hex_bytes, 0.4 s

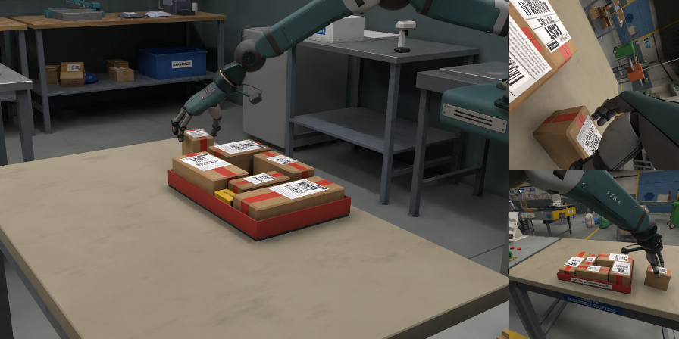R -136 417 1510, -15 92 37, -92 1 -39, 71, tips 15 4 124, 21 90 125, 4 90 125. Base. Camera 1358, 0 32 95, 100 -1 0

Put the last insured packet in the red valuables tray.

81280480C80080080068D801877800800796800801797801800800800
